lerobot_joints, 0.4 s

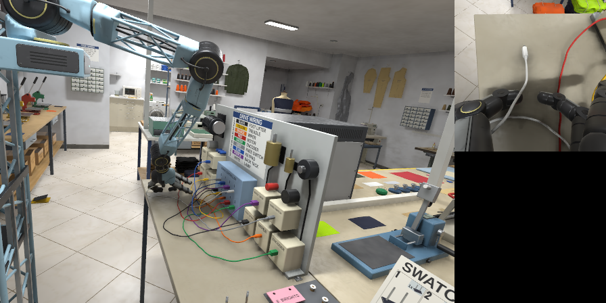R joints 15 96 26 109 -16 -31 8, 514 259 19, 24 50 -83, 96 -26 12, 25, tips 0 -25 158, 30 125 157, 0 23 160, -30 125 157. Torso joints 951. Base. Camera 230 -982 565, 43 87 -24, 90 -41 11
{"j1.pos": 14.5, "j2.pos": 95.7, "j3.pos": 25.6, "j4.pos": 108.8, "j5.pos": -15.5, "j6.pos": -30.6, "j7.pos": 8.3, "grip.pos": 16, "thumb_x.pos": 0.0, "thumb_y.pos": -25.4, "thumb_z.pos": 157.6, "index_x.pos": 30.3, "index_y.pos": 124.8, "index_z.pos": 156.9, "middle_x.pos": 0.0, "middle_y.pos": 22.7, "middle_z.pos": 160.0, "ring_x.pos": -30.3, "ring_y.pos": 124.9, "ring_z.pos": 156.8, "t1.pos": 951.5, "forward.pos": 0.0, "left.pos": 0.0, "turn_left.pos": 0.0}

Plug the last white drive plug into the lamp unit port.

{"j1.pos": 14.4, "j2.pos": 93.8, "j3.pos": 26.0, "j4.pos": 111.0, "j5.pos": -14.8, "j6.pos": -31.5, "j7.pos": 8.3, "grip.pos": 16, "thumb_x.pos": 0.0, "thumb_y.pos": -24.5, "thumb_z.pos": 157.5, "index_x.pos": 30.3, "index_y.pos": 124.8, "index_z.pos": 157.1, "middle_x.pos": 0.0, "middle_y.pos": 22.5, "middle_z.pos": 160.1, "ring_x.pos": -30.3, "ring_y.pos": 124.4, "ring_z.pos": 157.6, "t1.pos": 951.5, "forward.pos": 0.0, "left.pos": 0.0, "turn_left.pos": 0.0}
